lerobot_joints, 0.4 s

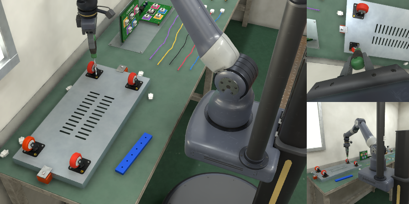R joints 8 48 58 0 74 -33, 620 -75 178, 0 0 -100, -43 90 0, 31. Torso joints 582. Base. Camera -57 944 1049, 27 -66 -70, -92 -39 0
{"j1.pos": 7.7, "j2.pos": 47.8, "j3.pos": 58.4, "j4.pos": 0.0, "j5.pos": 73.7, "j6.pos": -33.5, "grip.pos": 28, "t1.pos": 582.3, "forward.pos": 0.0, "left.pos": 0.0, "turn_left.pos": 0.0}

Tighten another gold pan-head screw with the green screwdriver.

{"j1.pos": 7.5, "j2.pos": 47.8, "j3.pos": 58.7, "j4.pos": 0.0, "j5.pos": 73.1, "j6.pos": 21.1, "grip.pos": 19, "t1.pos": 582.1, "forward.pos": 0.0, "left.pos": 0.0, "turn_left.pos": 0.0}
